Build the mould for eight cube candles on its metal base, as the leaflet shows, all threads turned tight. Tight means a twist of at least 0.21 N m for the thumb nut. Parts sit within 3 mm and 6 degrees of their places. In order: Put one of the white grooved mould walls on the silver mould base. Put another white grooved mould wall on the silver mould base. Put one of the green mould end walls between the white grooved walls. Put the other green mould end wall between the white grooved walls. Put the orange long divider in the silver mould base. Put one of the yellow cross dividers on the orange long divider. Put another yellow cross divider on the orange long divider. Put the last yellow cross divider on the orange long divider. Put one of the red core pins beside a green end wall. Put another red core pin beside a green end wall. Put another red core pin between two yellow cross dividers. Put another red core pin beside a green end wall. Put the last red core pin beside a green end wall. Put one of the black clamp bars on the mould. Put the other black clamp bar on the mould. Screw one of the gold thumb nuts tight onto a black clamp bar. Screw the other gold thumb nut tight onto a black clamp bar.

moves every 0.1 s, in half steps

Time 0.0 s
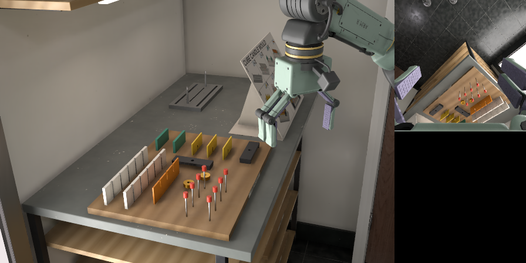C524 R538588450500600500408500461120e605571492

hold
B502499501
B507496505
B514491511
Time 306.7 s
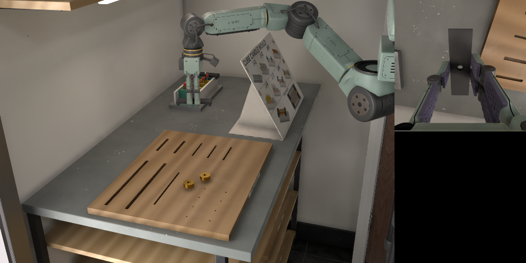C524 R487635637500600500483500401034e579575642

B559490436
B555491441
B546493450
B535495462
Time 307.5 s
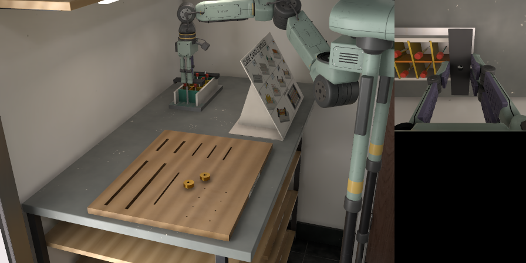C524 R484635686500600500464500407034e574575678

hold
hold
hold
hold
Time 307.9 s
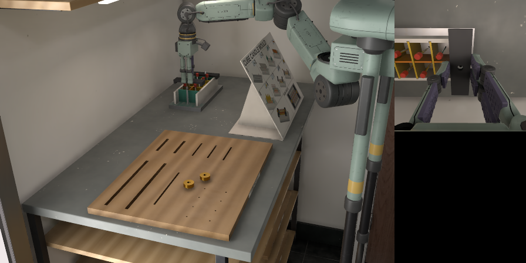C524 R484635687500600500464500407034e574575677

hold
hold
R495510503e494518510
R488520504e488534517
R488524504e487532515
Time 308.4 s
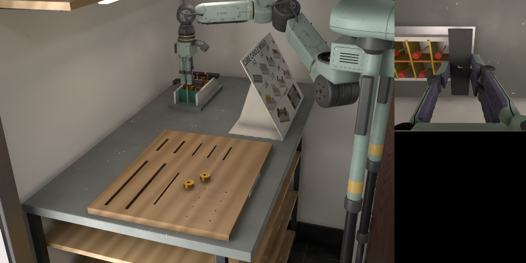C524 R483638687500600500464500407034e573579679

R490516503e492524511
R496506502
R498502501
hold
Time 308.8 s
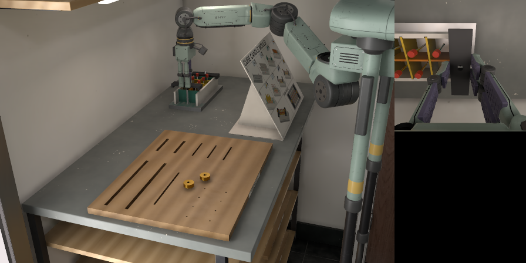C524 R481640687500600500464500407034e571582681

hold
hold
hold
R502500499
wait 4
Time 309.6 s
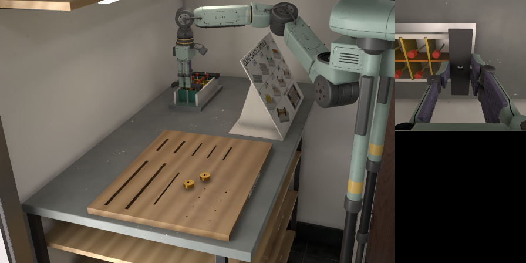C524 R481640687500600500464500407034e572582681

R500502500498500501500e501510506
R500506500e501520511
R500510500e501520511
R499510498e500518509
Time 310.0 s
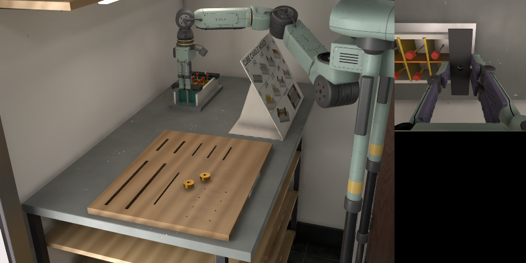C524 R481642687499600499464499407034e572585682

R500508500e500518509
R500510500e500518509
R502510499e500518509
R500510500e500520509
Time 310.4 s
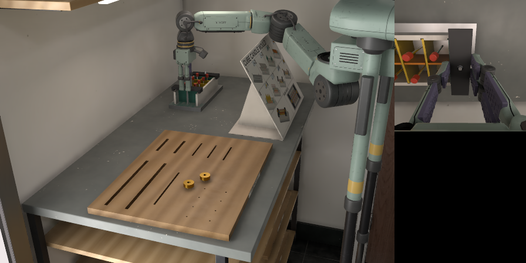C524 R481644687499600500464499407034e572589684

R500510500e497520508
R500510500e499518507
R500510500e499520507
R500506500e498516505
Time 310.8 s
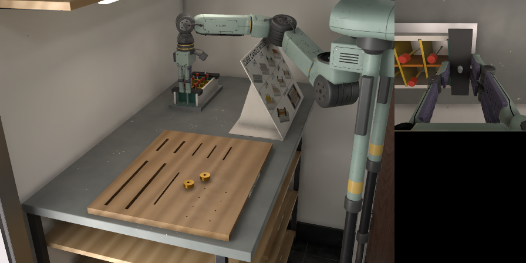C524 R481646687500600500464499407034e572593686

R500504500
hold
hold
hold
Re500486496
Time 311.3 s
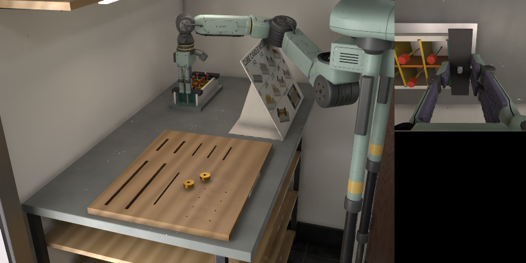C524 R481646687500600500464499407034e572594686

Re502462486
Re503448479
Re499446476
Re497446472
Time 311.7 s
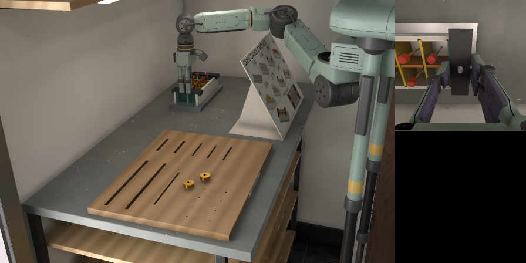C524 R481646687500600500464499407034e572585682

Re495452471
Re496468478
R500500500
hold
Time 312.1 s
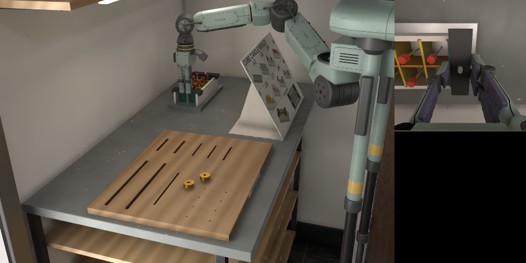C524 R481646687500600500464499407034e571578678

hold
R500500500500500500510
R500500500500500500508
hold
hold
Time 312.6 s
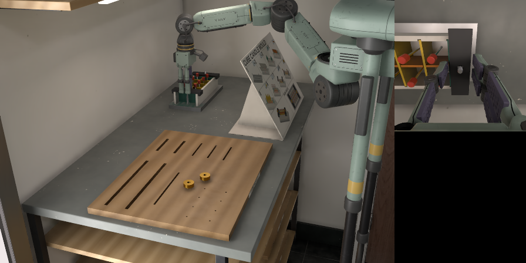C524 R481646687500600500464499407042e571578678

hold
hold
R500480500e502502504
R500462500e503506505
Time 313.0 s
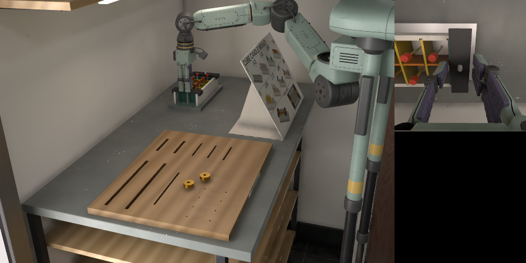C524 R481643687499600500464499407042e571578678

R500458500e501510506
R500466500e499514507
R500482500e498508505
R500496500
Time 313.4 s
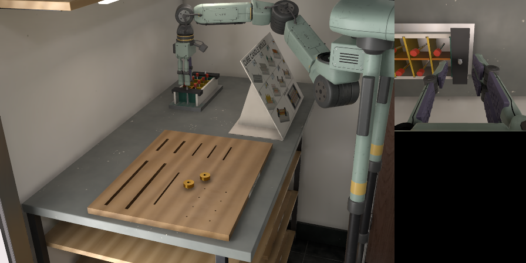C524 R481637687499600499464499407042e572580679

hold
hold
B496501503
B486504513
B472507527
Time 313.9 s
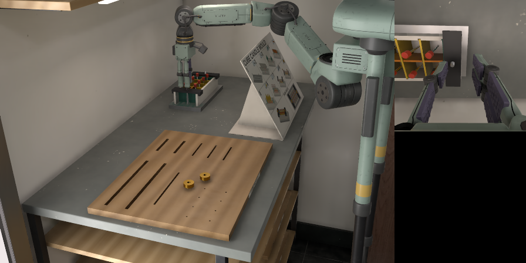C524 R481638680500600499466499406042e572580676

B459510540
B450513550
B444514555
B443514555
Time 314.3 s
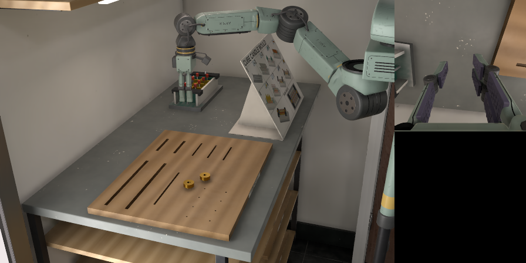C524 R483637637500600499481499402042e573580650

B447513551
B457510543
B467508533
B481505520
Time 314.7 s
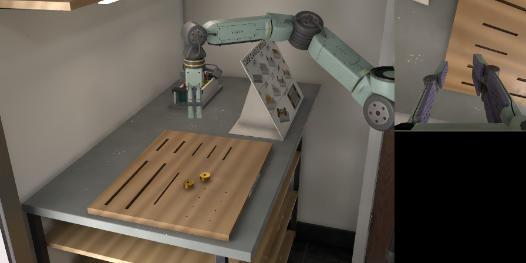C524 R491637603500600500493500400042e578580624

hold
hold
hold
hold
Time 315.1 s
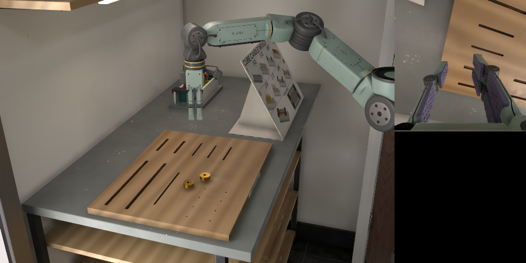C524 R490637603500600499493499400042e579580622

hold
hold
hold
hold
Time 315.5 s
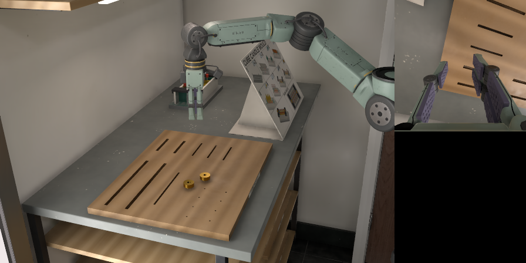C524 R490637603500600499493499400042e579580622

R502506473500498500503e493516505
R502514441500494500503e486534510
R506522410500490500500e469554509
R506526388500488500500e458568503
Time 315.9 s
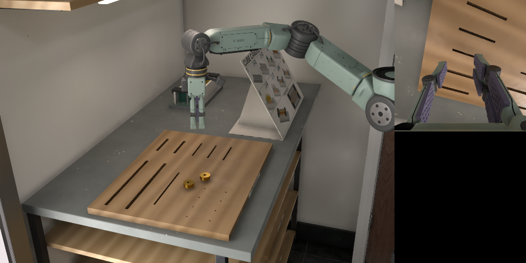C524 R492641588500600499499499400045e576587624

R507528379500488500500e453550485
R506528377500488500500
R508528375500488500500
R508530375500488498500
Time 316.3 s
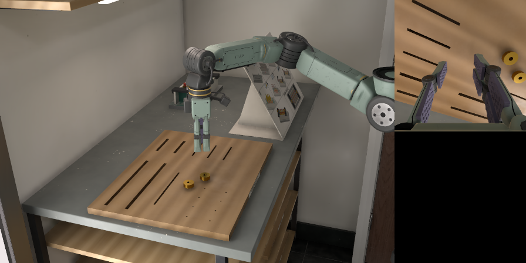C524 R493647561500600500508500400045e566594618

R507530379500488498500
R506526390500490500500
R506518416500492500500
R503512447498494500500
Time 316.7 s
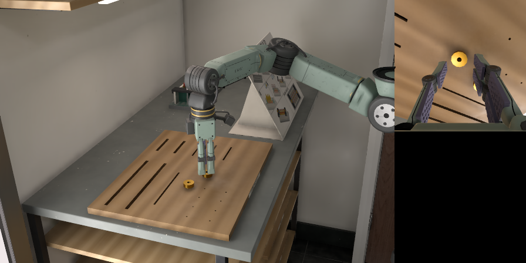C524 R495652540500600501515501401045e557596607

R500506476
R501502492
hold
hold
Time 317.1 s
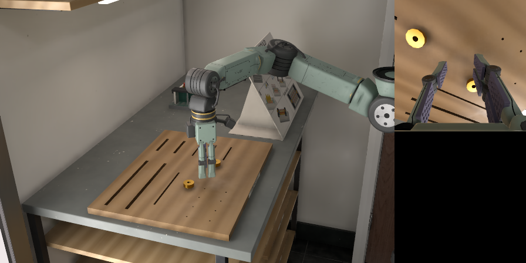C524 R495652538500600500515500401045e555596605

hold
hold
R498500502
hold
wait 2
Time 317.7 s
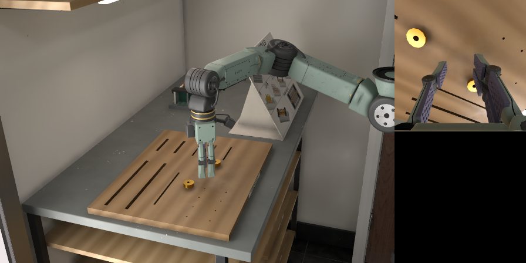C524 R495652538500600500515500401045e556596605

R510494523
R520490545
R529492568
R535498579
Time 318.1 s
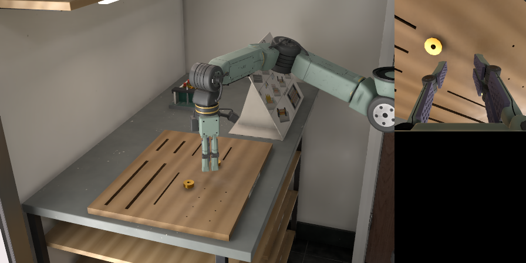C524 R498651545500600500515500401045e561595613

R531506568
R521510543
R509508519
hold
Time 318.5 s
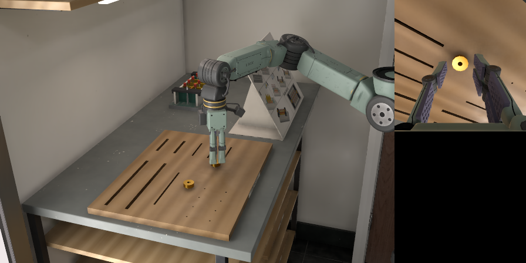C524 R503652558500600500515500401045e568596621

hold
hold
hold
R500510500500500500492
R500518500
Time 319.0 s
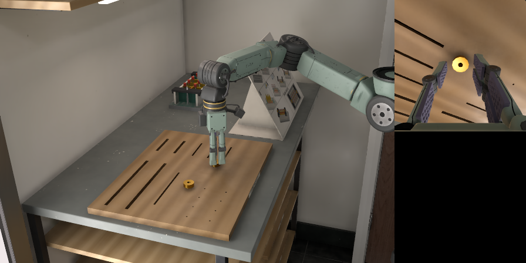C524 R503654557500600500515500401042e567597621

R500520498e498500498
R500516498
R500508500
hold
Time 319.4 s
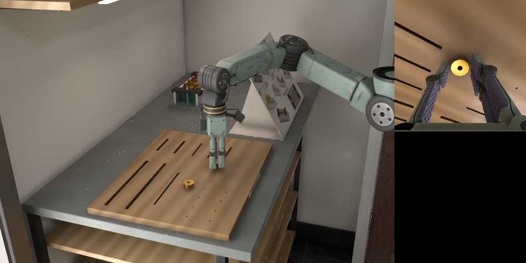C524 R503656557500600500515500401037e567597621

hold
R500500500500500500463
hold
hold
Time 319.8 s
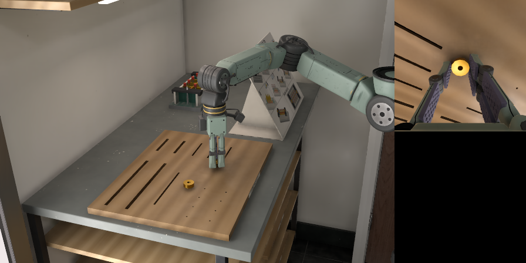C524 R503657557500600500515500401029e567597621

hold
hold
hold
hold
hold
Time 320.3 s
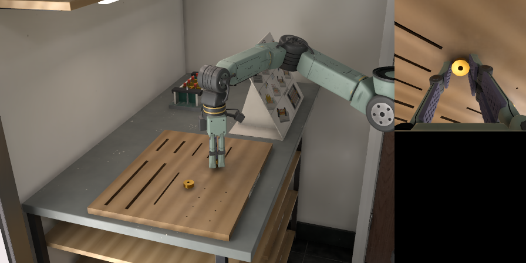C524 R503657557500600500515500401028e567597621

R492484489
R480466477
R465454457502496500500
R452452443500492500500
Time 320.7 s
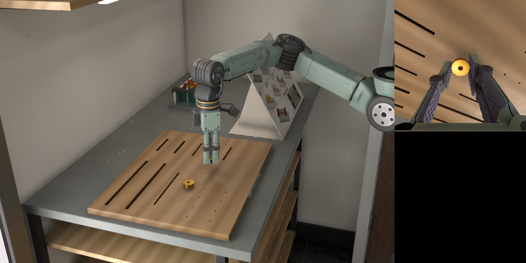C524 R498649551501600500517500402028e563595616

R442450432500490500500
R438452429500488502500
R442458430500490502500
R450466439500492502500
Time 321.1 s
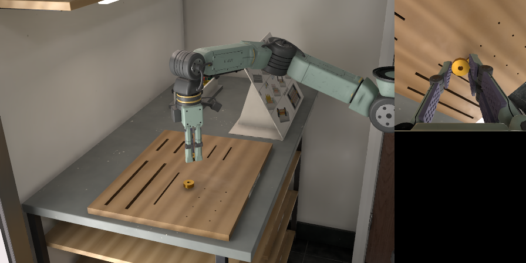C524 R487640537501600500524500403028e552593597

R462474455500494502500
R475482472500496502500
R488492488
R495498497
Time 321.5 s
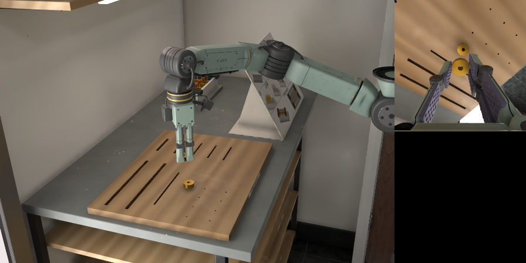C524 R481636530500600500527500404028e549592587

hold
hold
hold
Re510476496
Re517456491
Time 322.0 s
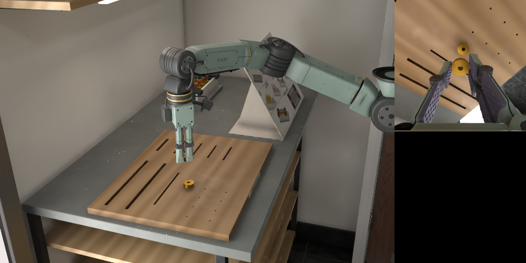C524 R481636530500600500527500404028e550590586

R502498500e520450487
Re519452483
Re519454481
Re517460479
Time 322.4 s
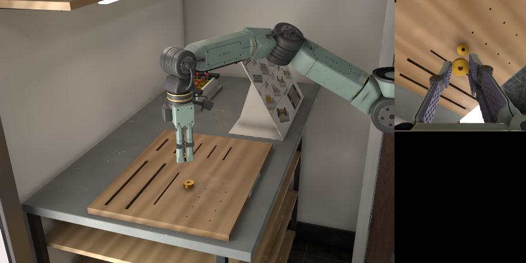C524 R481636530500600500527500404028e554580583

hold
hold
hold
B501499498
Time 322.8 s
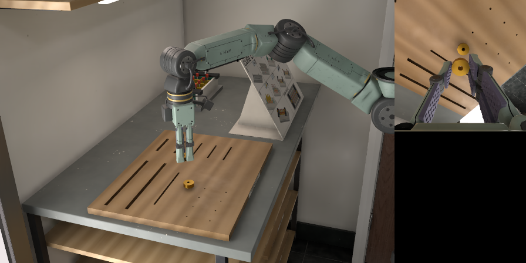C524 R481636530500600500527500404028e555577581

B505497492
B510493481
B516489469
B521485459
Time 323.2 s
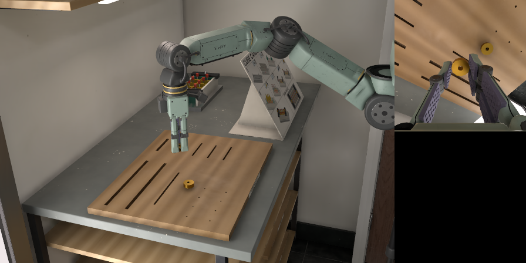C524 R477636544500600501522501403028e554577592

B526481450
B529478442
B533475434
B535472428
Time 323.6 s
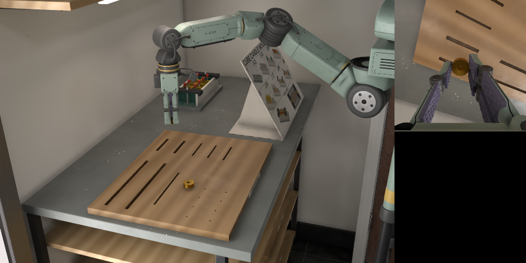C524 R471636600500600500503500400028e554577626

B537471425
B537471425
B537471426
B535473429
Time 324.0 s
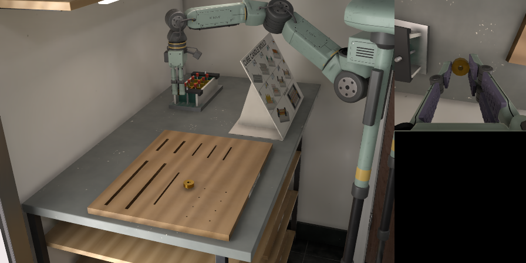C524 R475636657500600500482500402028e564577671

B534474431
B531476436
B528478444
B525481451
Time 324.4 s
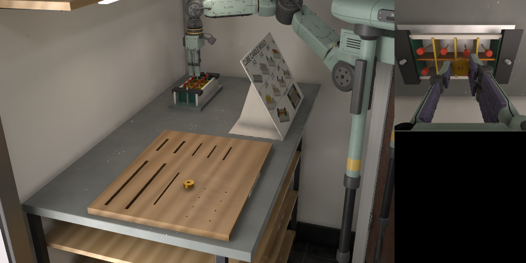C524 R493636715500600500462500408028e581577706

B521485459
B514490471
B509494482
hold
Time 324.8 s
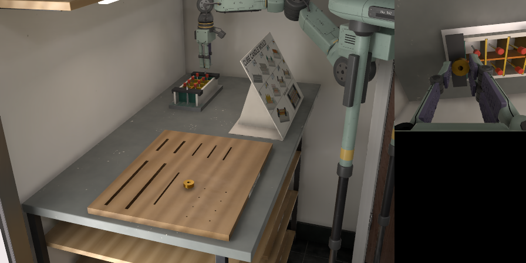C524 R502636735500600500455500411028e591577722

hold
hold
hold
hold
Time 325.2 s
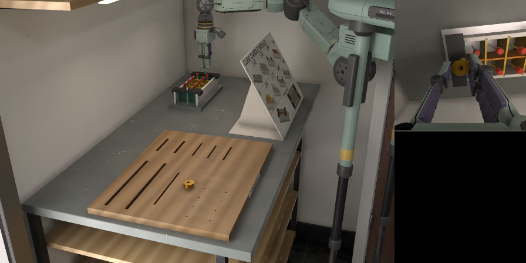C524 R502636734500600500455500411028e591577722

hold
hold
R494508511e494518508
R488516519e489532514
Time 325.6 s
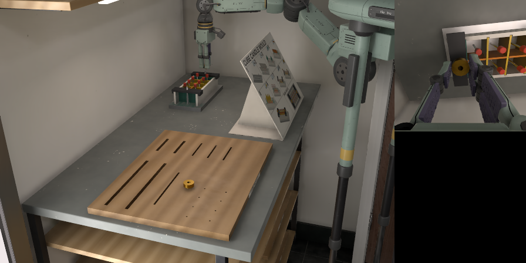C524 R501637736500600500455500411028e591578722

R491516515e491524511
Re498506503
hold
hold
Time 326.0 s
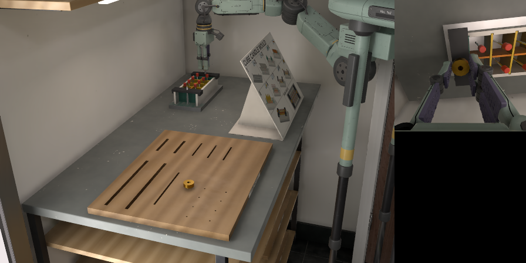C524 R500638737500600500455500411028e589581724

hold
R500502500
R500504500e501512506
R500508500e501518511
R500510500e501516511
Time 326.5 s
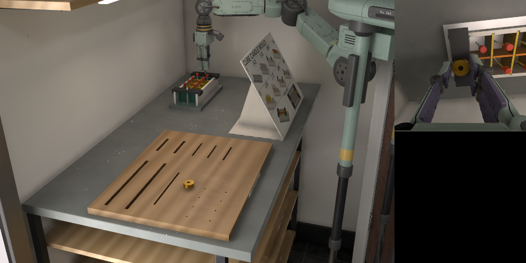C524 R500639737500600500455500411028e590583725

R500512500e501514508
R500512500e501514508
Re501510506
R500500500
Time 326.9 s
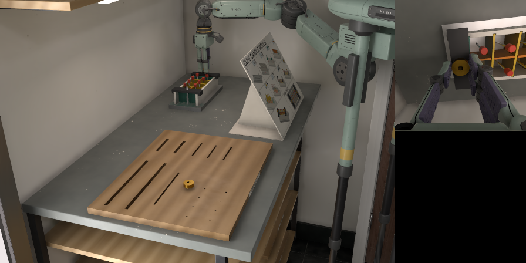C524 R500641737500600500455500411028e590586727

hold
hold
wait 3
R500500500500548500500e501522511
R500500500500596500500
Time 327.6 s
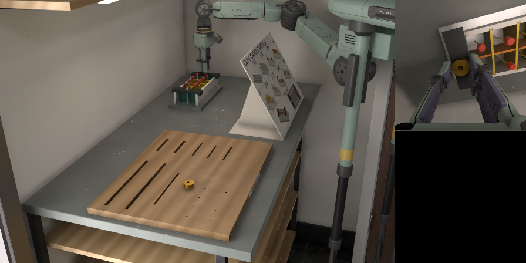C524 R500641737500600500435500424028e590588728

R500500500500610500500e501512506
R500500500502614501500e502512507
R500500500502614501500
R500500500500610500500
